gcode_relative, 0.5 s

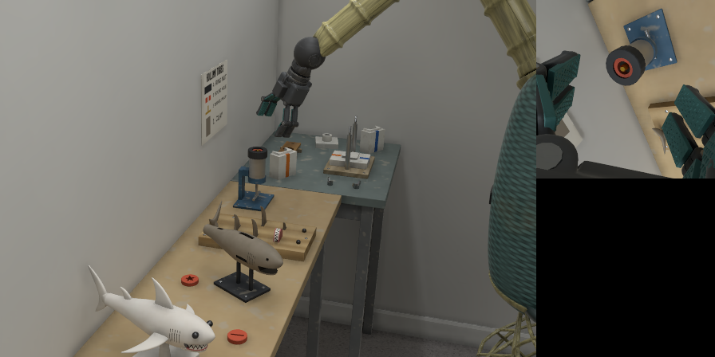R 826 -230 255, 43 -1 -90, -77 52 -37, 90. Camera 117 1463 808, 36 -86 -37, -92 -40 3

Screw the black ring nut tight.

M2
